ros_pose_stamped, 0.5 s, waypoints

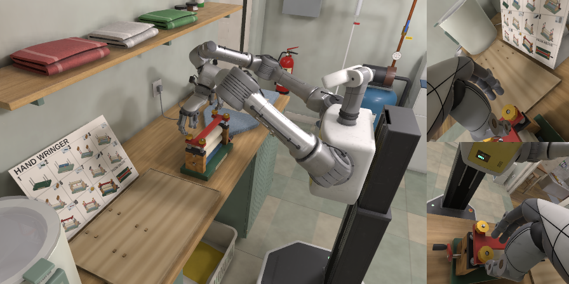R 616 -147 1093, -1 0 -100, -82 57 1, 38, tips 14 24 134, 26 77 135, 7 78 135, -11 44 71. L 634 101 1094, 0 0 -100, -26 -96 0, 44, tips 14 -20 134, 26 -81 135, 7 -81 135, -11 -43 71. Base. Camera 164 1111 1747, 28 -79 -54, -93 -35 3
right_pose: {position: {x: 0.6161, y: -0.1474, z: 1.0929}, orientation: {x: 0.462, y: -0.887, z: -0.002, w: 0.003}}
right_gripper: {position: 0.0379}
right_thumb: {thumb_x: 0.0142, thumb_y: 0.0237, thumb_z: 0.1338}
right_index: {index_x: 0.0255, index_y: 0.0775, index_z: 0.1354}
right_middle: {middle_x: 0.0068, middle_y: 0.0780, middle_z: 0.1354}
right_ring: {ring_x: -0.0106, ring_y: 0.0435, ring_z: 0.0709}
left_pose: {position: {x: 0.6342, y: 0.1006, z: 1.0936}, orientation: {x: -0.991, y: 0.133, z: 0.000, w: 0.002}}
left_gripper: {position: 0.0444}
left_thumb: {thumb_x: 0.0136, thumb_y: -0.0203, thumb_z: 0.1339}
left_index: {index_x: 0.0256, index_y: -0.0807, index_z: 0.1354}
left_middle: {middle_x: 0.0065, middle_y: -0.0811, middle_z: 0.1351}
left_ring: {ring_x: -0.0107, ring_y: -0.0434, ring_z: 0.0711}
base: {forward: 0.0000, left: 0.0000, turn_left: 0.000}

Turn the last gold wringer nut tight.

right_pose: {position: {x: 0.6166, y: -0.1480, z: 1.0823}, orientation: {x: 0.462, y: -0.887, z: 0.002, w: 0.001}}
right_gripper: {position: 0.0314}
right_thumb: {thumb_x: 0.0147, thumb_y: 0.0302, thumb_z: 0.1328}
right_index: {index_x: 0.0255, index_y: 0.0738, index_z: 0.1348}
right_middle: {middle_x: 0.0068, middle_y: 0.0743, middle_z: 0.1344}
right_ring: {ring_x: -0.0106, ring_y: 0.0437, ring_z: 0.0706}
left_pose: {position: {x: 0.6347, y: 0.1007, z: 1.0828}, orientation: {x: -0.991, y: 0.133, z: 0.000, w: -0.002}}
left_gripper: {position: 0.0350}
left_thumb: {thumb_x: 0.0146, thumb_y: -0.0253, thumb_z: 0.1339}
left_index: {index_x: 0.0256, index_y: -0.0757, index_z: 0.1354}
left_middle: {middle_x: 0.0065, middle_y: -0.0761, middle_z: 0.1351}
left_ring: {ring_x: -0.0106, ring_y: -0.0434, ring_z: 0.0712}
base: {forward: -0.0002, left: -0.0002, turn_left: 0.000}
